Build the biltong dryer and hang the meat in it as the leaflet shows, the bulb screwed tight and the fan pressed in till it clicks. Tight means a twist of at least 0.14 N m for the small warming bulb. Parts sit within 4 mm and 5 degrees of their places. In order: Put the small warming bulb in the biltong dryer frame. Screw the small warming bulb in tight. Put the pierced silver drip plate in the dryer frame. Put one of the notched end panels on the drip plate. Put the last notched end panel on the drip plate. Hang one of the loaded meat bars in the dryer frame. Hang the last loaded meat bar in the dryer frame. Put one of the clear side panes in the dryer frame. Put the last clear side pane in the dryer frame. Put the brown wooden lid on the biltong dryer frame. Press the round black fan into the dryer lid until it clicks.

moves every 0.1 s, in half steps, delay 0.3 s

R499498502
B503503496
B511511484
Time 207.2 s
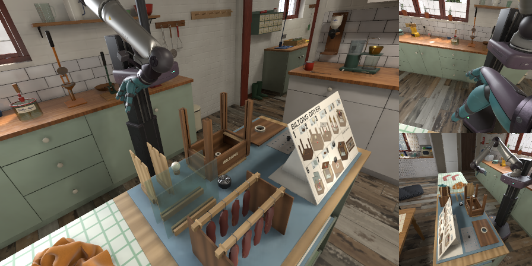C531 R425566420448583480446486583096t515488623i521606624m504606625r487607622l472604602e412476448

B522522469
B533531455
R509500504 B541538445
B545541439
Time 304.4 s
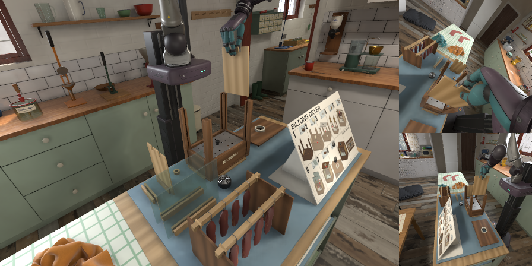C531 R533534455501600491421495439000t515539625i523553626m506554625r490543556l478542551e472451475

Rt503517493i498490495
hold
hold
hold
hold
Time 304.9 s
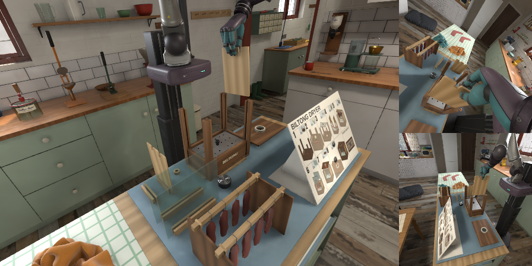C531 R534535455502600491422495438000t515539625i523553626m506554625r490543556l478542551e472451475

R494500501
R494502501
R491502503
R493502503
R493502503500502500500
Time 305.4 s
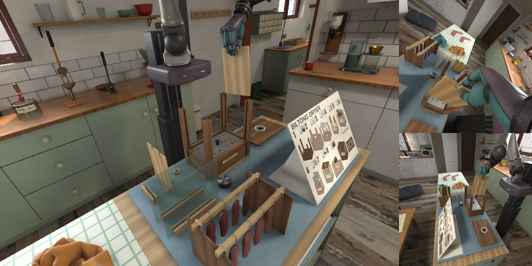C531 R534535455502600491422495438000t515539624i524553625m506554625r490543556l478542551e472451475

R496504501
R496504501
R496504501
R496504501
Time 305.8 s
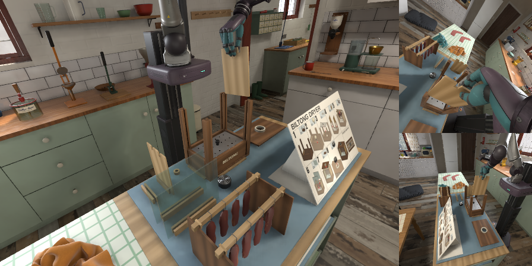C531 R533535455502600491421496438000t515539624i524553625m506554625r490543556l478542551e471451475

hold
hold
R498500502
hold
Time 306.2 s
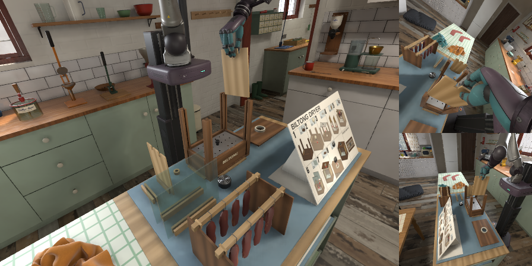C531 R533536455501600491421495439000t515539624i524553625m506554625r490543556l478542551e472451475

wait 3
R496494501
R496490501
R496484501
R498482502
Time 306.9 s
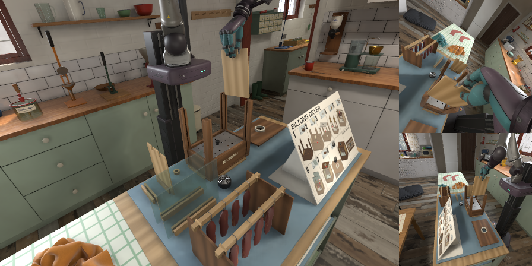C531 R533536455501600491421495439000t515539624i524553625m506554625r490543556l478542551e472451474

R498482502e493498503
R498484502i498490497
hold
R498496500
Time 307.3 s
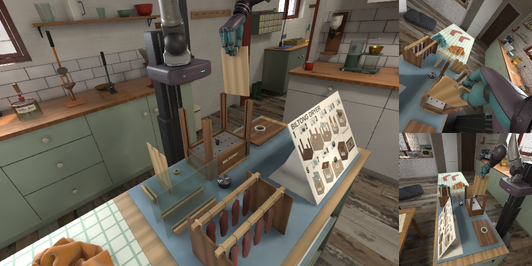C531 R533534455501600491421495439000t515539624i524553625m506554625r490543556l478542551e471451475

R498500500502500502500
R500504500504500503500
R500504500
R500506500504498503500
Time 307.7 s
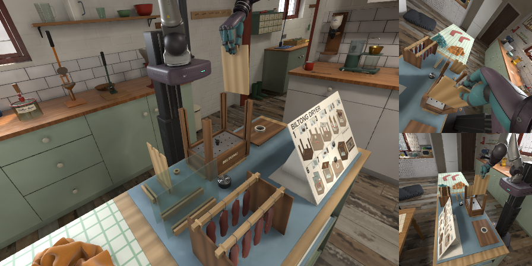C531 R533533455501600491421495439000t515539624i524553626m506554625r490543556l478542551e470451475

R500506500
R500504500504500503500
R498502502
R498500502
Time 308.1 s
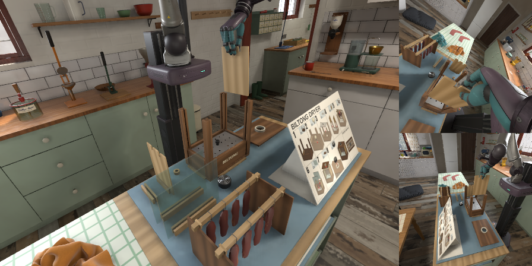C531 R533534455500600493421495438000t515539624i524553626m506554625r490543556l478542551e471451474

R498498502500500500500
R498498502
hold
hold
hold
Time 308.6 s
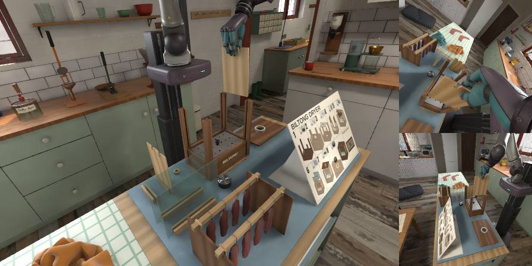C531 R533535455499600494421495439000t515539624i524553626m506554625r490543556l478542551e472452473

R496498501t503521491i497488494m499490494
R496498501498500500500t505534482i495481490m499484490r500500501l500500501
Rt507542475i494478488m498480487
R496498501496500499500t507542474r500500499
R496498501496500497500i495477488r500500499l501500500
R496498501494500497500
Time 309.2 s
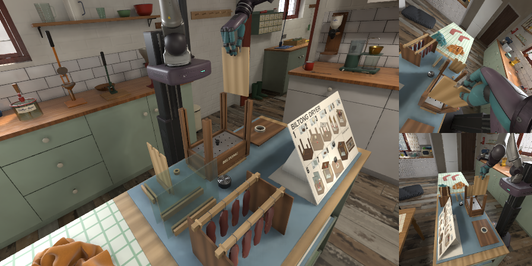C531 R533535455499600494421495438000t515539624i524552625m505554625r490543556l478542551e472452473

R496496501
hold
hold
hold
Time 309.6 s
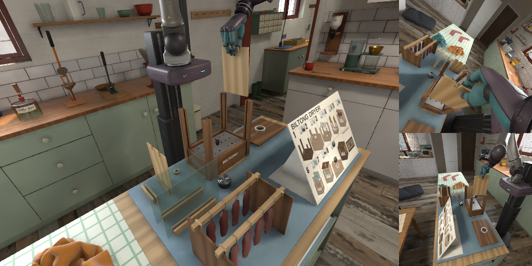C531 R533534455500600492421495439000t515540624i523553626m506554624r490543556l478542551e472452474

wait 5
R498498502498500500500
hold
hold
R496500501498500500500
R496500501496498499500
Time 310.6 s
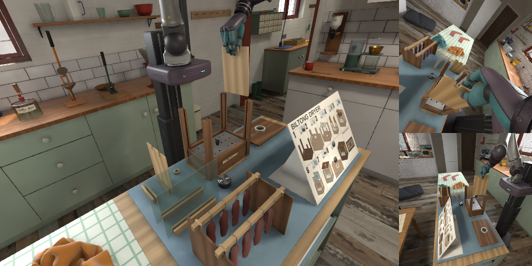C531 R533534455500600490421494439000t515540624i523553626m506554624r490543556l478542551e472451474

hold
R498498502496498501500
hold
hold
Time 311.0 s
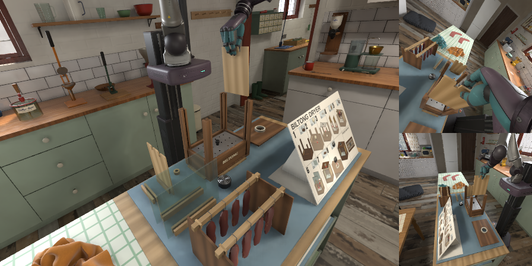C531 R533534455500599489421493439000t515540624i523553626m506554624r490543556l478542551e472451474

R496500501
hold
hold
hold
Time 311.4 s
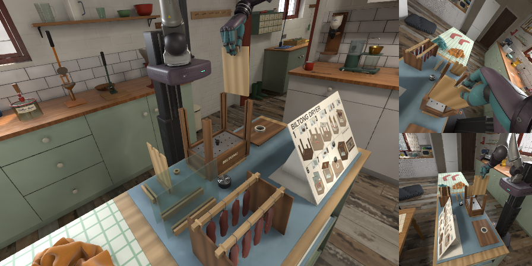C531 R533534455500599487422492438000t515540624i523553626m506554624r490543556l478542551e473451475

R498498502
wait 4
R498500502
R497502504
R497504504
R497504504500498500500t507540475i494476487m498480488
hold
R498504502
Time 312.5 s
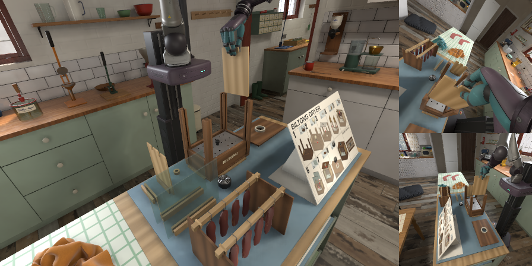C531 R533535455500599487422492438000t515540624i523553626m506554624r490543556l478542551e473451475

R498504502
R496506501
R496506501
hold
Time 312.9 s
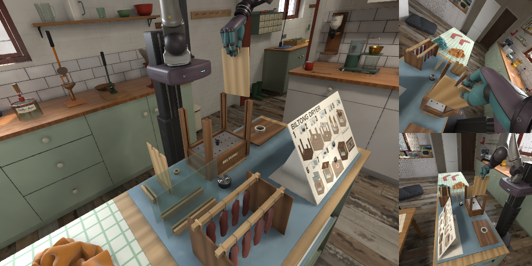C531 R534535455500599487422492437000t515540624i524553625m506554625r490543556l478542551e473451474

R498502502
R498500502
hold
hold
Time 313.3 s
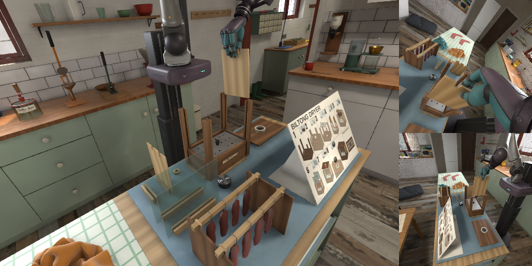C531 R533536455499599487423492437000t515540624i524553625m506554625r490543556l478542551e474452474

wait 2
R496500501
R496500501502502500500
R494502501
R494502501504504501500
hold
R496502501502504502500
hold
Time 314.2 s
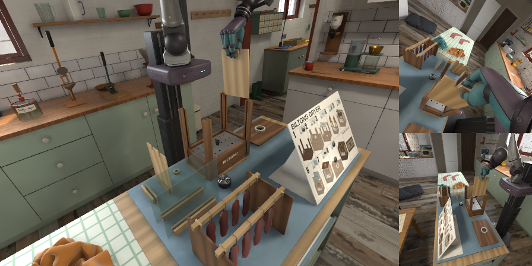C531 R533537455499599488422492438000t515540624i524553625m506554625r490543556l478542551e474452473

R496502501
R496504501500500500500
R496504501
R496504501
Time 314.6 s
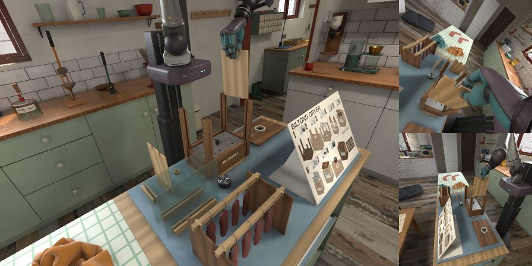C531 R533537455498599489421492439000t515540624i524553625m506554625r490543556l478542551e474452473

R498504502
hold
hold
hold
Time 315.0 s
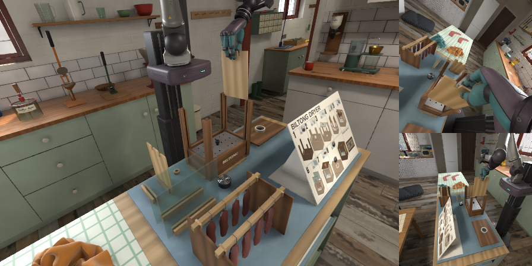C531 R533538455498599489421492439000t515540624i524553625m506554625r490543556l478542551e475453472

hold
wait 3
R501504496504500503500
R505510493505500505500t508540476
R508522489507500507500e526516480
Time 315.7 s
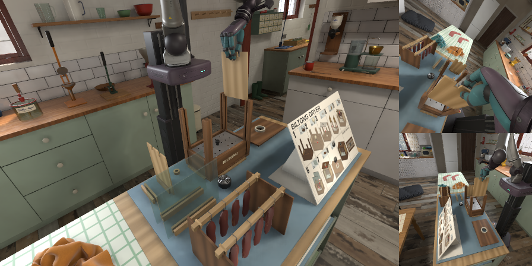C531 R533539455498599489421492439000t515540624i524553625m506554625r490543556l478542551e475453472

R510534490507500507500e533512485
R505556493e538518482
R503576496
R498592500
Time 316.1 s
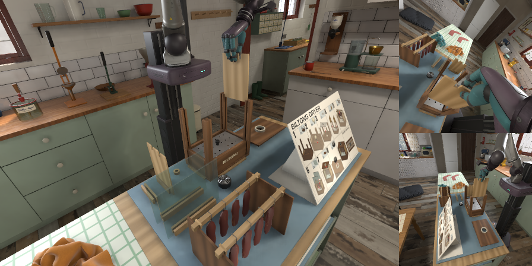C531 R534541454495600492421491439000t515540624i524553625m506554625r490543556l478542551e477454470

R498598500
R496600501
R496602501
R496602501
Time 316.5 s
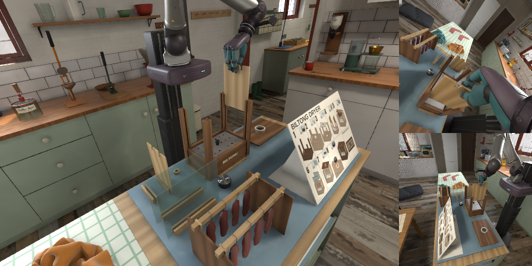C531 R535551453493600494421491439000t515540624i524553625m506554625r490543556l478542551e483458466

R498602502
R498594502
R498584502e539556464
R496566501
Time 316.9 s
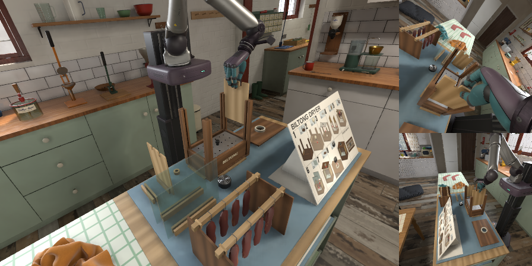C531 R535569453493600494421491439000t515540624i524553625m506554625r490543556l478542551e490466459

R496548501
R496528501t507540476i493475486
hold
hold
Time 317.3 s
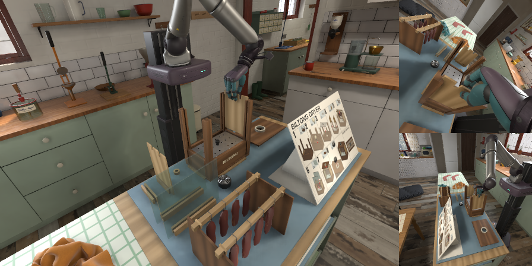C531 R535582453494600494421491439000t515540624i524553625m506554625r490543556l478542551e496474454

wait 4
Rt503522491i497487494m499490495
Rt499500500i500499500m500499500
Rt500498500i500502500m500502500
Rt500497500i499504500m500504500
Rt500491500i499512500m500511500r500499502l500499501
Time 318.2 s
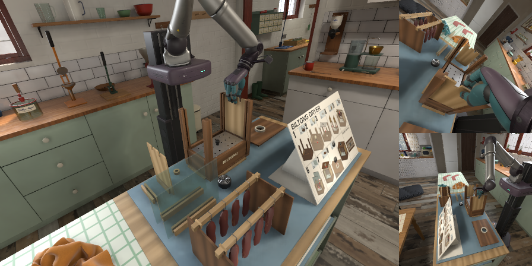C531 R535585454494600494421491439000t515540624i524553625m506554625r490543556l478542551e498476452

Rt500482499i500520499m500518499r500500504l500500503
Rt500486500i500516500m500514500r500499504l500499504
Rt500492500i500508500m500507500r500497504
Rr500497504l501497504
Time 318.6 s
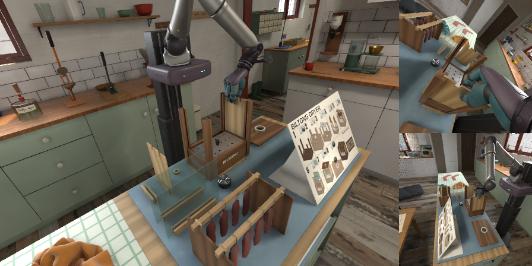C531 R535585454494600494421491439008t515535624i524557626m506559625r490543556l478542551e498477452

Ri500499500r500498504l501498503
Rr500500502l501499503
Rr500500502
R498490502l500500502
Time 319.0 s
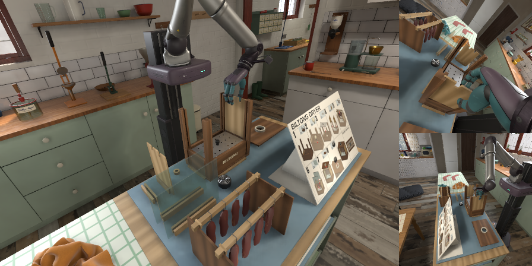C531 R535585454494600494421491439036t515521624i524573626m506572625r490540562l478540556e498477452

R498472502r500501502
R491454494
R474438483
R449442465500500498500
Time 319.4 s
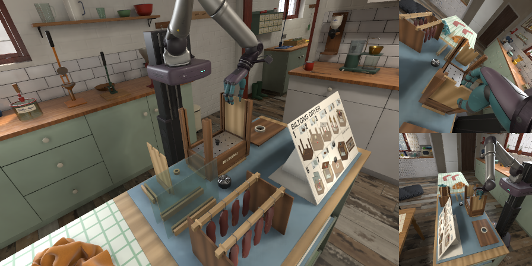C531 R535584454494600494421491439035t515521624i524572625m506572625r490539565l479539559e498476452

R420458444502498498500
R397478427502498498500e392460512
R384494419502498498500
R379500416502498498500
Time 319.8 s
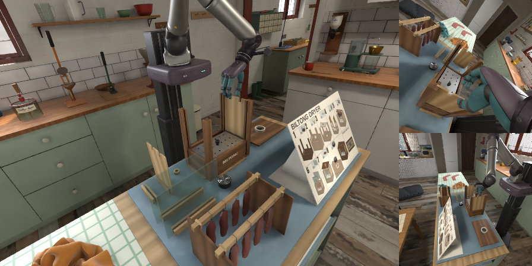C531 R531576451494600494421492439035t515521624i524572625m506572625r490540566l479539560e492470455

R379504416502498498500
R379506416502498498500
R379506416502498498500
R379506416e413488523
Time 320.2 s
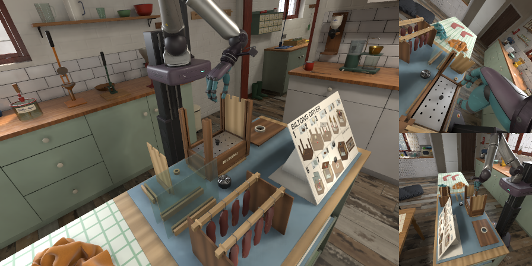C531 R514574438495600495422493438035t515521624i524572625m506572625r490540566l479539560e475464457

R379506416501498496500e417494522
R381508416501498496500e422500519
R381510416e428502518
R381514416502498498500e433510513
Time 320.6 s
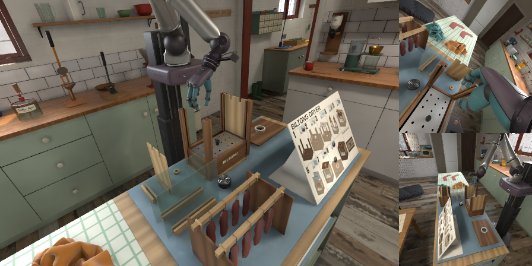C531 R495576424496600497423495437035t515521624i524572625m506572625r490540566l479539560e461461461

R380518418502498498500e436516507
R380524418e440524498
R384534421500498498500
R397552429500498498500
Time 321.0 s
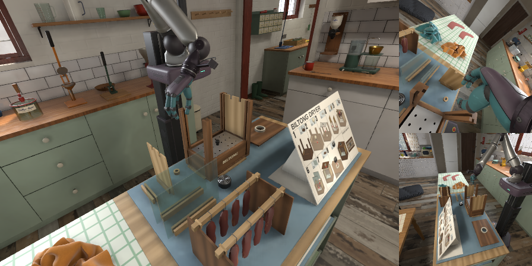C531 R479577412498600498423497436035t515521624i524572625m506572625r490540566l479539560e449461464

R415574443500498498500
R440584459
R463578477
R483556491500500500500
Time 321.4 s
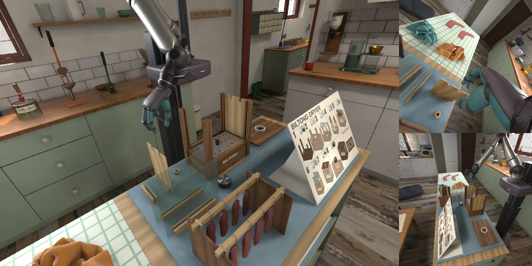C531 R460584398499600500424499435035t515521624i524572625m506572625r490540566l479539560e439466462

R494530499
hold
hold
hold
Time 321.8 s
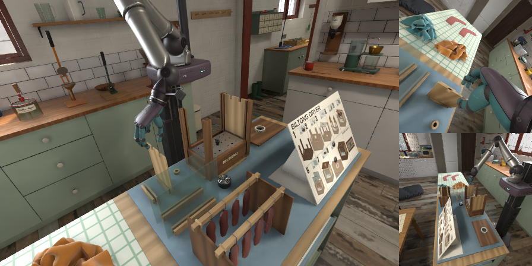C531 R454595394500600500424500435035t515521624i524572625m506572625r490540566l479539560e435474456

hold
hold
hold
R504498503
Re494504501
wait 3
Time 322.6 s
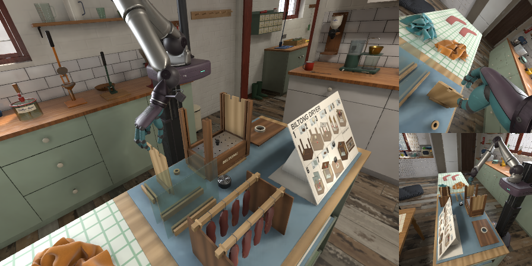C531 R453596394500600500424500435035t515521624i524572625m506572625r490540566l479539560e435476455

hold
R499500504e484508501
Re457528503
Re430548504
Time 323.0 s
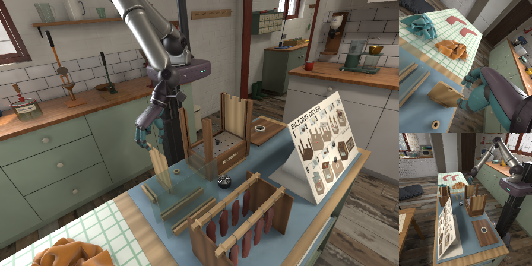C531 R454596394500600500424500435035t515521624i524572625m506572625r490540566l479539560e435476455

Re413566507
Re411578509
Re413586511
Re416594514
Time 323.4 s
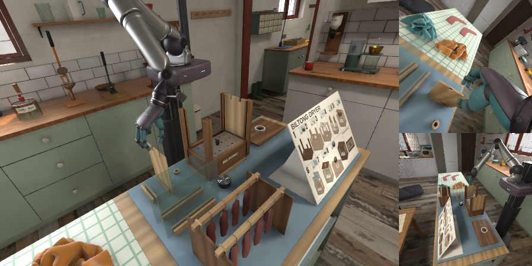C531 R454596394500600500424500435035t515521624i524572625m506572625r490540566l479539560e430479455

Re422600515
Re441582512
hold
hold
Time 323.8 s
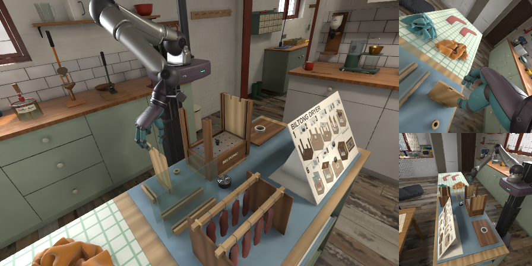C531 R454596394500600500424500435035t515521624i524572625m506572625r490540566l479539560e416492457

hold
hold
hold
hold
